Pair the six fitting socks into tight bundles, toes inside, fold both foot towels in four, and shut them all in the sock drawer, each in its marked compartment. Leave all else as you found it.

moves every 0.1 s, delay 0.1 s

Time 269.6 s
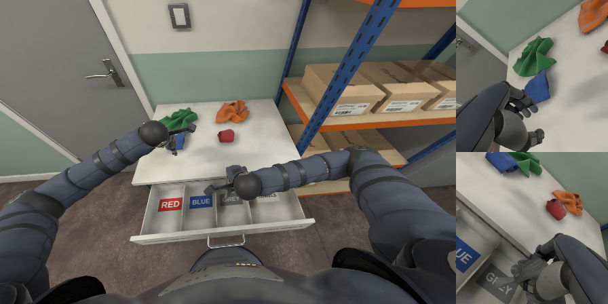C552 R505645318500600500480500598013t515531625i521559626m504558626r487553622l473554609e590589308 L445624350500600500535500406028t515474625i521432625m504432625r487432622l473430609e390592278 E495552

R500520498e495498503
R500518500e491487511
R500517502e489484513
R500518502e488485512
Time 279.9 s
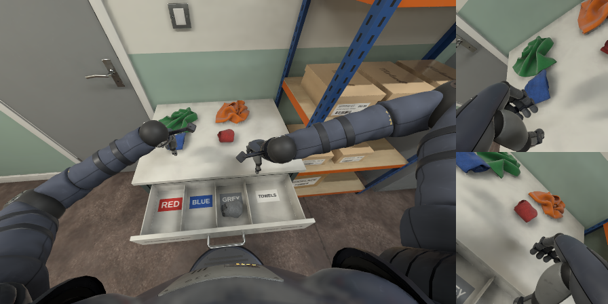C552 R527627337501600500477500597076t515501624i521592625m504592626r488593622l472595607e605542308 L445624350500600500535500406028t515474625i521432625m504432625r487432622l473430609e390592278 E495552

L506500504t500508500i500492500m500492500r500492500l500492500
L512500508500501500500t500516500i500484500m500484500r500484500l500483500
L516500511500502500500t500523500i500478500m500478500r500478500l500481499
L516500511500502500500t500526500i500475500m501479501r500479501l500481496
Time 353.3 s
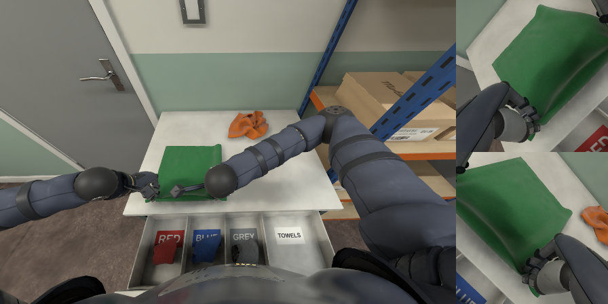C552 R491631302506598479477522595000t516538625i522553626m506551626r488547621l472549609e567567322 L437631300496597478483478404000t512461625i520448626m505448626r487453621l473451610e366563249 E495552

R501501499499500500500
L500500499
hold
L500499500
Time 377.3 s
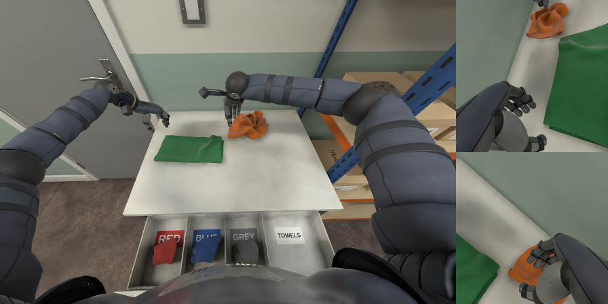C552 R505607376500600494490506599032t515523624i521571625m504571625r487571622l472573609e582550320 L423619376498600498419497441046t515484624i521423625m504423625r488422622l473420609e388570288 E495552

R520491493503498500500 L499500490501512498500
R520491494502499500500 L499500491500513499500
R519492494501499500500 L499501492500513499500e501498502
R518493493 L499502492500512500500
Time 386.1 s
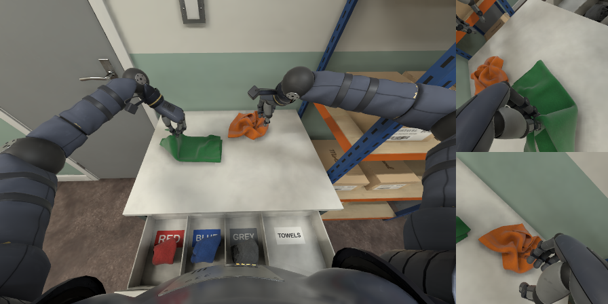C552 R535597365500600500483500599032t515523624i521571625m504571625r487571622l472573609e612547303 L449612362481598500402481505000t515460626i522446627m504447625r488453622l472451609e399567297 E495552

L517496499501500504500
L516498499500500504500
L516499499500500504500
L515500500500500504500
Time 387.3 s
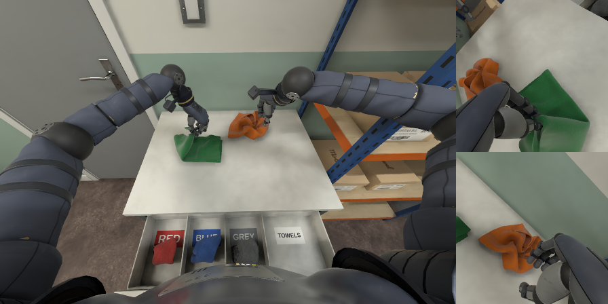C552 R535597365500600500483500599032t515523624i521571625m504571625r487571622l472573609e612547303 L469613361463593501407463504000t515460626i522446627m504447625r488453622l472451609e413564306 E495552

L513505499501500503500
L513505500501500503500
L512506499500500503500
L510506499500500503500
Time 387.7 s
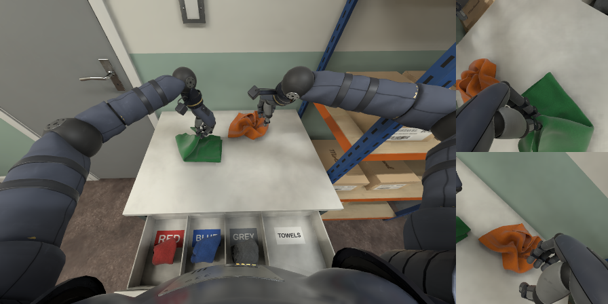C552 R535597365500600500483500599032t515523624i521571625m504571625r487571622l472573609e612547303 L474615361459591502409459504000t515460626i522446627m504447625r488453622l472451609e418564308 E495552

L506503500
L502501500
hold
hold
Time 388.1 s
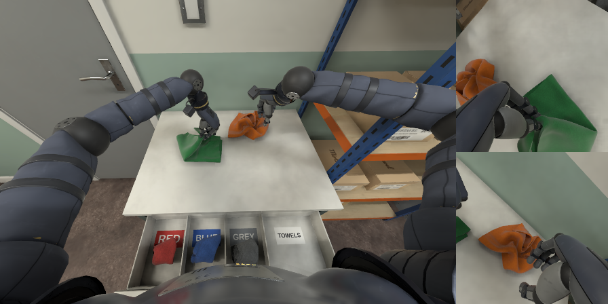C552 R535597365500600500483500599032t515523624i521571625m504571625r487571622l472573609e612547303 L476616361457590502410457504000t515460626i522446627m504447625r488453622l472451609e420564308 E495552

hold
hold
hold
L495496500500500499500
L490493500500500497500
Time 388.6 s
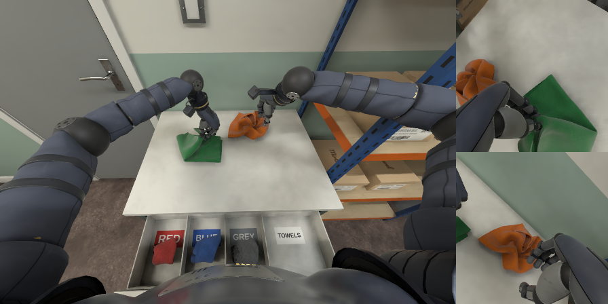C552 R535597365500600500483500599032t515523624i521571625m504571625r487571622l472573609e612547303 L475616361458591502410458504000t515460626i522446627m504447625r488453622l472451609e419564308 E495552

L487492500500500496500
L486493500500500497500
L486493501500500497500
L486493501499500496500
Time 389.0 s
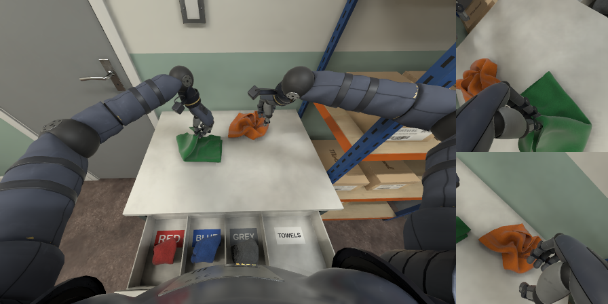C552 R535597365500600500483500599032t515523624i521571625m504571625r487571622l472573609e612547303 L469613361463593502407463504000t515459626i522446627m504447625r488453622l472451609e413564306 E495552

L486494500499500496500
L485495500500499496500
L484495501500499496500
L484496501500500496500
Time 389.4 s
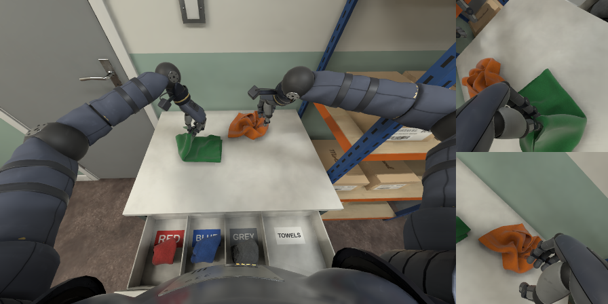C552 R535597365500600500483500599032t515523624i521571625m504571625r487571622l472573609e612547303 L463610361469595501405469503000t515459626i522446627m504447625r488453622l472451609e408564303 E495552

L483497500500500496500
L483498500499500495500i497524489
L483499500499500495500e488499493
L482500501500500496500
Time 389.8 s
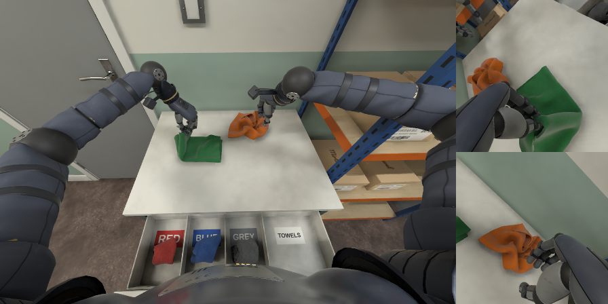C552 R535597365500600500483500599032t515523624i521571625m504571625r487571622l472573609e612547303 L456610361476597500403476504000t515459626i522446627m504447625r488453622l472451609e402565300 E495552

L482501501500500496500
L482504501500500495500
L482505501500500495500
L482507501500500495500
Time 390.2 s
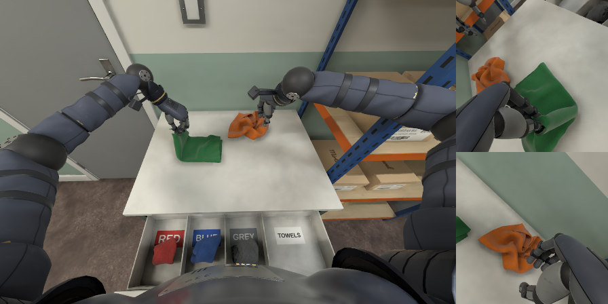C552 R535597365500600500483500599032t515523624i521571625m504571625r487571622l472573609e612547303 L447612362483599501401483504000t515459626i522446627m504447626r488453622l472451609e398567297 E495552

L482508501500500495500
L482509501499500495500
L483510501499500495500
L483510501500500496500
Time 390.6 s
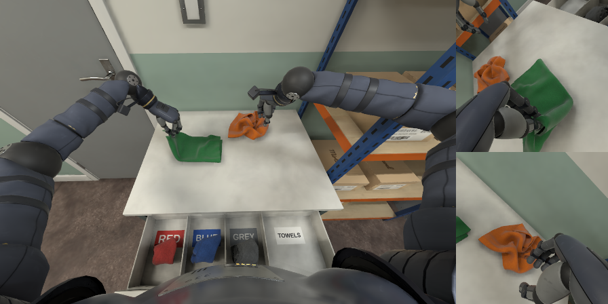C552 R535597365500600500483500599032t515523624i521571625m504571625r487571622l472573609e612547303 L440616362491600500400491504000t515459626i522446627m504447626r488453622l472451609e395570294 E495552

L484511500500500496500
L486510500500500496500
L487510500500500496500
L488510500500500496500
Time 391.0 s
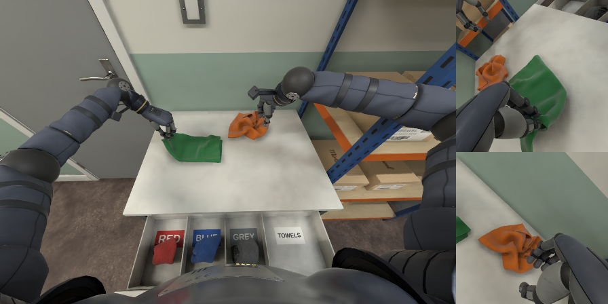C552 R535597365500600500483500599032t515523624i521571625m504571625r487571622l472573609e612547303 L434620362496600500400496504000t515459626i522446627m504446626r488453622l472451609e393573291 E495552

L489511500500500496500
L490511500500500497500
L491511500500500497500
L492512500500500497500
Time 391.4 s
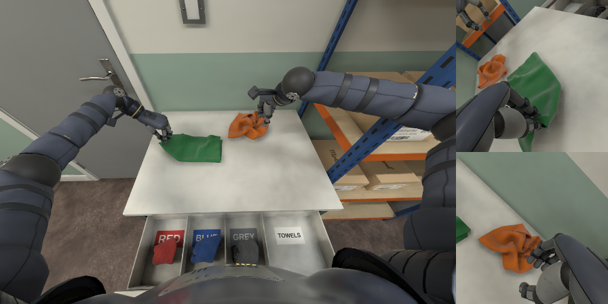C552 R535597365500600500483500599032t515523624i521571625m504571625r487571622l472573609e612547303 L430625362502600500400502504000t515459626i522446627m504446626r488453622l472451609e393575290 E495552

L492513500500500497500
L493512500500500498500
L494511500500500498500
L494510500500500498500
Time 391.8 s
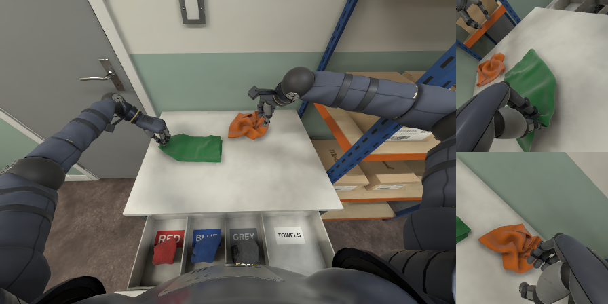C552 R535597365500600500483500599032t515523624i521571625m504571625r487571622l472573609e612547303 L427630362506600500400506504000t515459626i522446627m504446626r488453622l472451609e394578290 E495552

L496506500
hold
L500500499500500500500
hold
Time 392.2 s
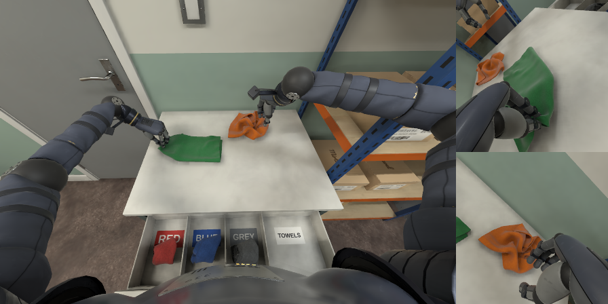C552 R535597365500600500483500599032t515523624i521571625m504571625r487571622l472573609e612547303 L426632362507600500400507504000t515459626i522446627m504446626r488453622l472451609e394579290 E495552

Lt505460479i497523489
Lt503473487i498512494m501505496r499493501l498494501
L499501500t501499497i499496498m500491499r499484501l498485501
Lt500518499i499485499m500483500r499477500l499477501
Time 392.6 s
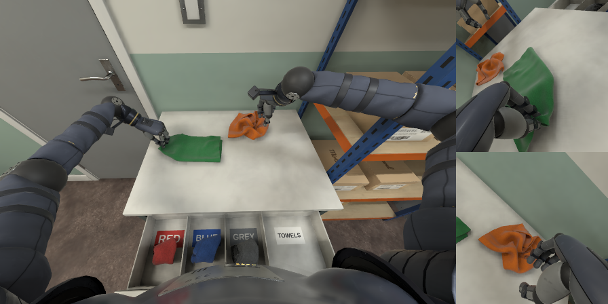C552 R535597365500600500483500599032t515523624i521571625m504571625r487571622l472573609e612547303 L426632362507600500400507504000t515458625i522443626m504443625r487446623l471444610e394579290 E495552

L499501500t500522499i499484499m500483500r501484500l501484500
L499501500t500521500i500486499r501492499l501493499
L499501500t500508500i500495500m500497500r501495499l501495498
L499501500t500501500r500497499l501496499
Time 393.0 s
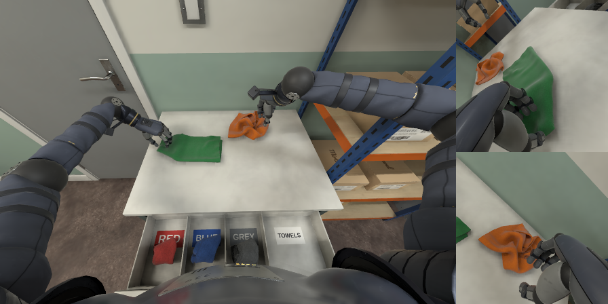C552 R535597365500600500483500599032t515523624i521571625m504571625r487571622l472573609e612547303 L426632362507600500400507504039t515481624i521427625m504427625r488429622l472428610e394579290 E495552

L499502500
hold
L499501500
L499501500
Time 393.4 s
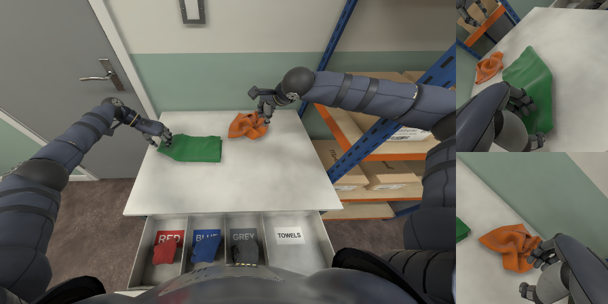C552 R535597365500600500483500599032t515523624i521571625m504571625r487571622l472573609e612547303 L425633362507600500400507504037t515479624i521427626m504427625r488427621l473425609e394579290 E495552

hold
hold
hold
R493502501t500498500i500502500m500502500r500502500l500502500 L500495500500499500500e496495499
R485505502 L499490500500498501500
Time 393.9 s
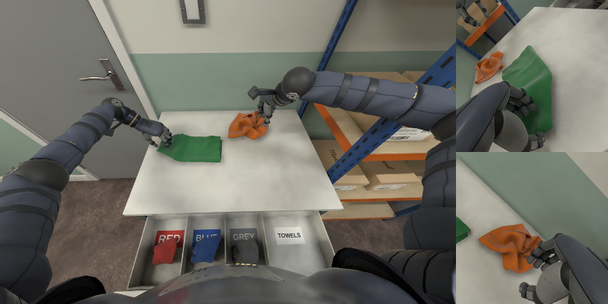C552 R534597366500600501483499599033t515523624i521571625m504571625r487572622l472573609e611547304 L425632362507600500400507503037t515479624i521427626m504427625r488427621l473425609e394578290 E495552

R482506503500501500500 L498488500500497502500
R481506504 L499488500500497502500
R481506503500501500500 L500488500500497502500
R482506503 L500488500500497502500
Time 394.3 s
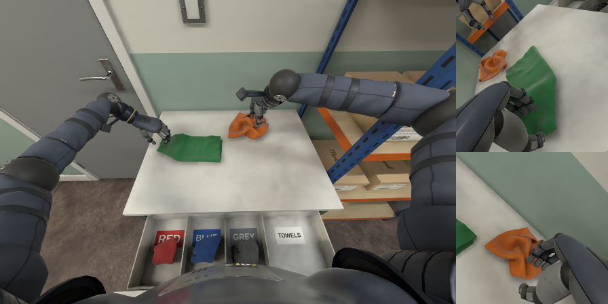C552 R526600367500600500484500599036t515521624i521573625m504572625r487573622l472574609e604548309 L425627362504600500400504499037t515479624i521427626m504427625r488427621l473425609e391576288 E495552

R482507504500501500500 L500489500500497502500
R481507503500502500500 L500490500500496502500
R482507503 L499493500500494501500
R482507503500501500500 L499495500500491501500
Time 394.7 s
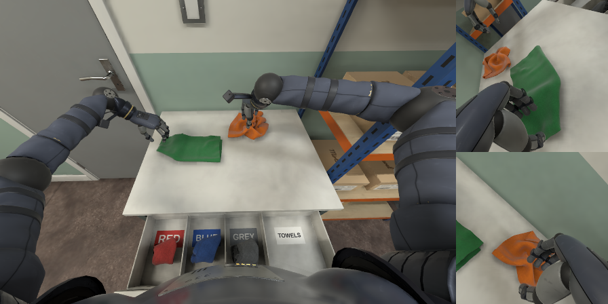C552 R518603368500600500486500599036t515521624i521573625m504572625r487573622l472574609e597549314 L424623363501600500400501492037t515479624i521427626m504427625r488427621l473425609e389574287 E495552

R482507503500501500500 L500496501500488501500
R482508503500502500500 L500496502500486500500
R483508504 L500496502500486499500
R483508504500501500500 L500496503500486500500
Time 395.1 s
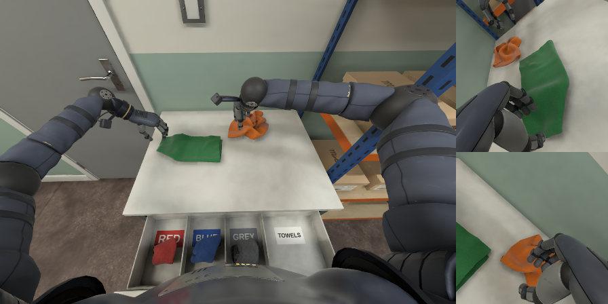C552 R510606370500600500488500599036t515521624i521573625m504572625r487573622l472574609e589551318 L424621363501600500404501473037t515479624i521427626m504427625r488427621l473425609e385574283 E495552

R484508504500502500500 L500497504500485500500
R484508504 L501497504500485500500e493495493
R484508503501502501500 L500497504500485500500
R485508503 L501497505500485500500
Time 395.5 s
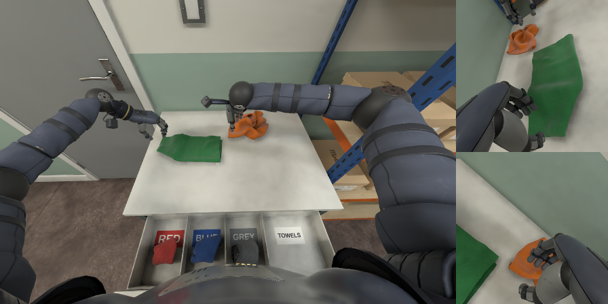C552 R503610372500600500491500600036t515521624i521573625m504572625r487573622l472574609e582553320 L424620365500600500413500452037t515479624i521427626m504427625r488427621l473425609e382573280 E495552

R487508503500501500500 L501499504500484500500
R487506503500501500500 L501499505500484500500
R488506502500502500500 L500500504500485500500
R489506501500502500500 L500499504501485500500
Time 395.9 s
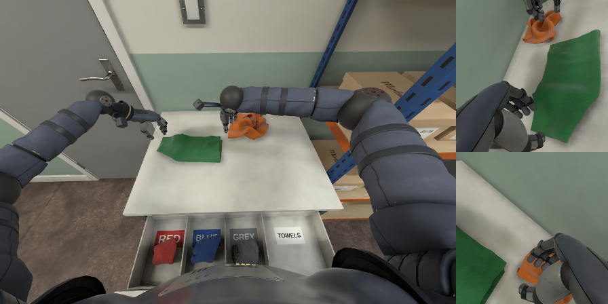C552 R497614373500600500493500600036t515521624i521573625m504572625r487573622l472574609e575555322 L425620367500600499427500432037t515479624i521427626m504428625r488427621l473425609e381572278 E495552

R490506501 L500499504501485500500
R491506502500501500500 L501500504500486500500
R491505502500502500500 L501500504500486500500
R491505502 L500500504500485500500
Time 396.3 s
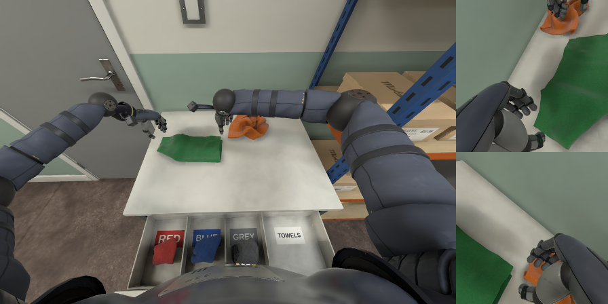C552 R493616374500600499496501600036t515521624i521573625m504572625r487573622l472574609e570556323 L425620369500600500443500418037t515479624i521427626m504428625r488427621l473425609e380572277 E495552

R492505501 L500500503500486500500
R493504501501501500500 L501500503500487500500e499495501
R493504501501502500500 L501501504500487500500
R493504501 L500501504500487500500
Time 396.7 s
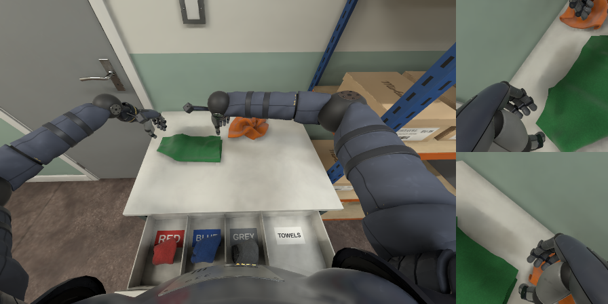C552 R489618374500600500497500600036t515521624i521573625m504572625r487573622l472574609e566557323 L425620371501600500462500408037t515479624i521427626m504428625r488427621l473425609e379570277 E495552

R495504501500501500500 L500501503500487500500
R495504501 L501501503500488501500
R496503501500501500500 L501501503500489501500
R497503501 L501501503500489500500
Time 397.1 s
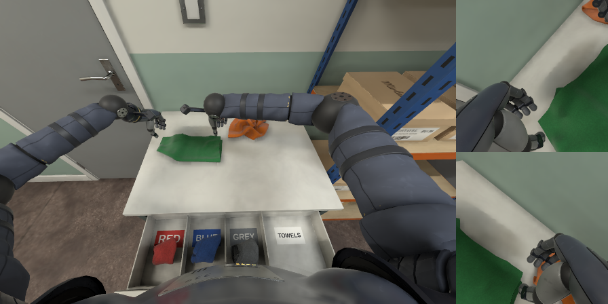C552 R487620375500600500499500600036t515521624i521573625m504572625r487573622l472574609e564558323 L425620372500600500480500402037t515479624i521427626m504428625r488427621l473425609e380570278 E495552

R497503500500501500500 L501501503500490500500
R497502500500501500500 L501501503500491500500
R498501500 L500501501500494500500
L500500500
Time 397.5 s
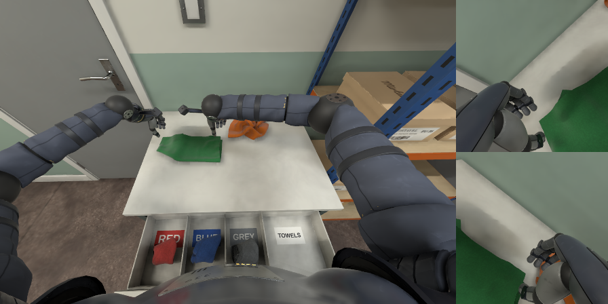C552 R486621375500600500500500600036t515521624i521573625m504572625r487573622l472574609e562559323 L425621373500600500493500400037t515479624i521427626m504428625r488427621l473425609e381571280 E495552

hold
hold
R501505502499500500500 L500506502499499500500
R501510504498500500500 L501512504
R500515505497500500500 L502516506499498501500
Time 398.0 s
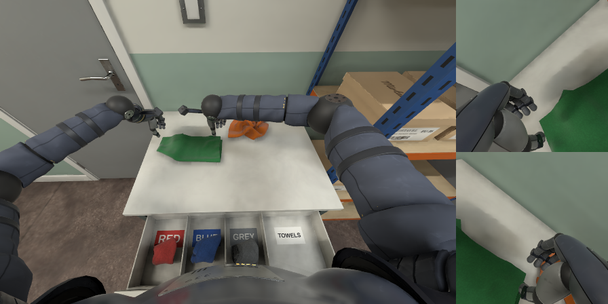C552 R486622376500600499500501600036t515521624i521573625m504572625r487573622l472574609e561560324 L425622374501600499494499400037t515479624i521427626m504428625r488427621l473425609e383572281 E495552

R500516505497500500500 L501516507499497501500
R500516504497499500500 L501517506499497500500
R500515505498499501500 L501516506499497500500
R501515504498500500500 L500515506499497500500
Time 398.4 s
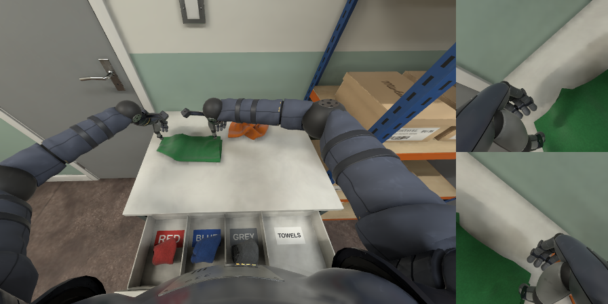C552 R486629378500600494499506600036t515521624i521573625m504572625r487573622l472574609e559564323 L425630377500600498498498400037t515479624i521427626m504428625r488427621l473425609e386575283 E495552

R501513504498500500500 L501513505499497500500
R500507502 L501508502
hold
hold
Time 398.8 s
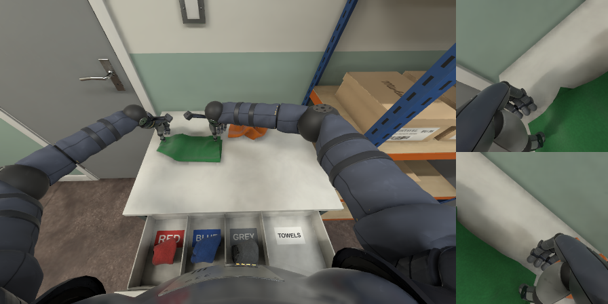C552 R486634379500600492499508600036t515521624i521573625m504572625r487573622l472574609e558566323 L426634378500600496501496400037t515479624i521427626m504428625r488427621l473425609e388577284 E495552

hold
hold
R500501501 L500500500
R500502500 L500501500
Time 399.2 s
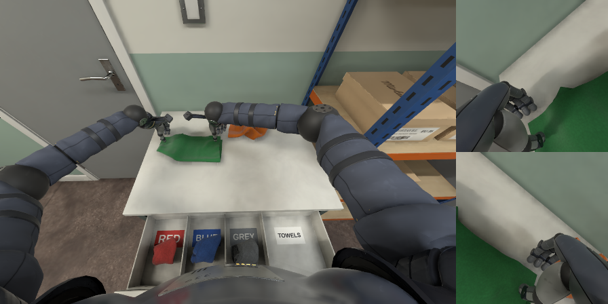C552 R486633379500600492499508600036t515521624i521573625m504572625r487573622l472574609e558566323 L426634378500600496501496400037t515479624i521427626m504428625r488427621l473425609e388577285 E495552

R500503499 L500502500
R500503499
R501503500 L500501500
R500502500 L500501500
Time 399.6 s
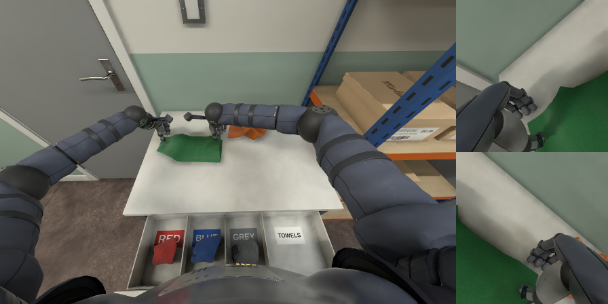C552 R486635379500600492499508600036t515521624i521573625m504572625r487573622l472574609e558566323 L426635378500600497501497400037t515479624i521427626m504428625r488427621l473425609e388577285 E495552

R500502500 L500502500
R500502500
hold
R500501499
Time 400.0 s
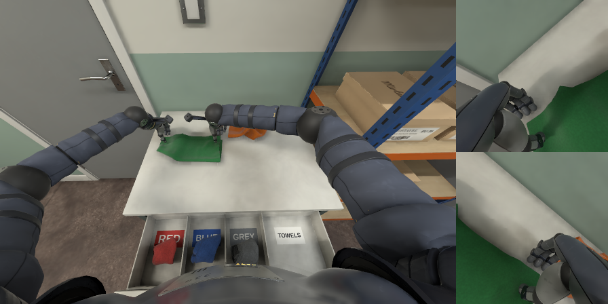C552 R486636379500600492499508600036t515521624i521573625m504572625r487573622l472574609e558567323 L426635378500600497501497400037t515479624i521427626m504428625r488427621l473425609e388578285 E495552

hold
hold
Rt500504500i500497500m500497500r500495500l500496500 L500500499t500496500i500505500m500504500r500504500l500504500
Rt500505500i500496500m500496500r500494500l500495500 L500500498t500495500i500506500m500505500l500505500
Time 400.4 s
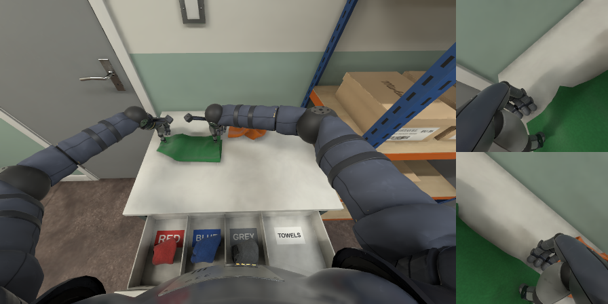C552 R486636379500600492499508600036t515522624i521572625m504572625r487573622l472574609e558567323 L426635378500600497501497400037t515479624i521428626m504428625r488427621l473425609e388578285 E495552

R501500498i500496500m500496500r500494500l500495500 L500500498i500506500m500505500r500504500l500505500
R501500497t500504500i500496500m500496500r500494500l500495500 L500500498t500496500i500506500m500505500r500504500l500505500
R500501497t500504500i500496500m500496500r500494500l500495500 L500500497i500506500m500505500r500504500l500505500
R500501497t500504500i500496500m500496500r500494500l500495500 L500501497t500497500i500506500m500505500r500504500l500505500
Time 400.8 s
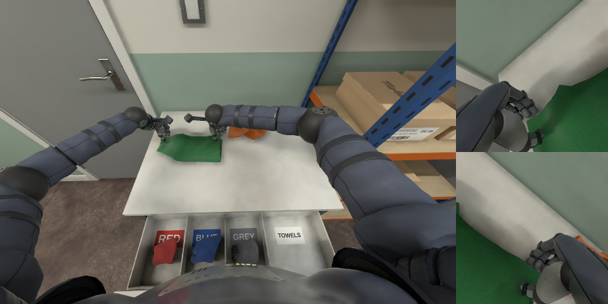C552 R486636378500600492499508600025t515527624i521567625m504567625r487565622l472567609e558567323 L426635377500600497501497400023t515473624i521436626m504435625r488433621l473432609e387578284 E495552

R500501497t500504500i500496500m500496500r500494500l500494500 L500502497t500497500i500506500m500505500r500504500l500505500
R500502498t500504500i500496500m500496500r500494500l500494500 L501503498t500496500i500506500m500505500r500504500l500505500
R500502498t500503500i500496500m500496500r500494500l501494500 L501503498t500496500i500507499m500505500r500504500l500505500
R501502497t500504500i500496500m500496500r500494500l501494500 L500503497t500496500i500507499m500505500r500504500l500505500
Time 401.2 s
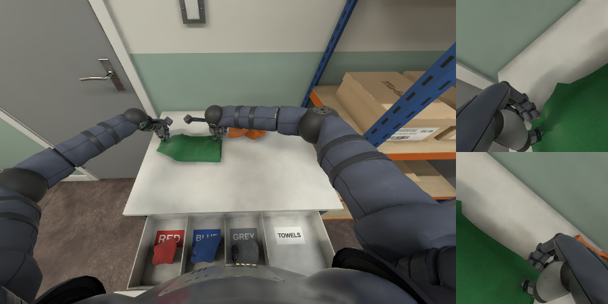C552 R486636377500600492499508600015t515531624i521562625m504562625r487557622l472560609e559567323 L426636376500600497501497400013t515470624i521443626m504441625r488438621l473439609e387578283 E495552

R501503497t500504500i500495500m500496500r500494499l500494500 L500503497t501496501i500506500m500505500r500504500l500505500
R500503498t500504500i500495500m500495500r500494499l500494500 L500503497t501496501i500505500m500506500r500504500l500505500
R500503498t500504500i500495500m500495500r500495500l500494500 Lt501495500i500507498m500506500r500504500l500505500
R500503497t500504500i500494500m500495500 L499504497t501493499m500506499r500505500l500505500
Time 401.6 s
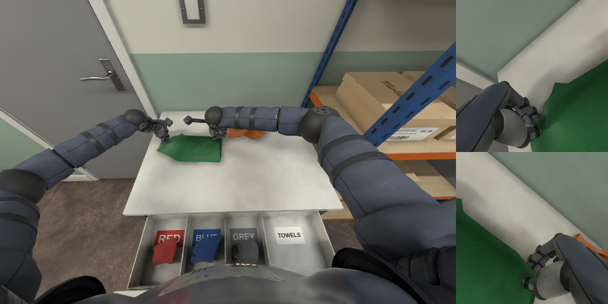C552 R486636376500600492499508600006t515536624i521557626m504557625r487549621l472552610e559567323 L426636375500600497501497400003t514465625i521448626m504447626r488444621l473445609e386578283 E495552

Rt500504500i500493499m500495500 L499504497t501493499m500505499r500505500l500505500
Rt500505500i500492499m500494500 Lt501493499r500505500
R500504499t500501500i500492498m500493499 Lt501492498i499504499r500506500
Rt500503499i499496499 Lt503478491i498512495m501507496
